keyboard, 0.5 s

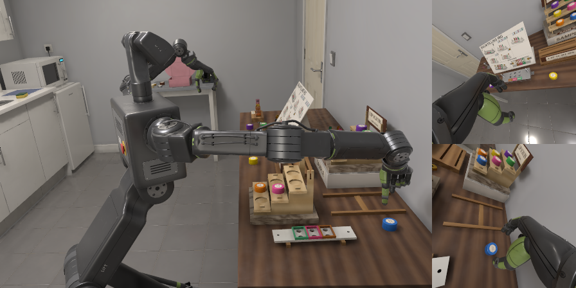R 472 551 945, -1 100 1, 54 0 84, 63, tips 15 8 124, 23 86 126, 7 86 126, -10 40 66, -22 39 59. L -68 338 1644, 1 100 -1, -91 0 -41, 56, tips 15 -12 124, 23 -82 126, 6 -82 125, -10 -40 66, -22 -39 60. Base. Camera 671, -3 35 94, 100 7 0

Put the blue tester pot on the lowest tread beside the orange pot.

R> w1 L> w1 B -6 -39 1.4
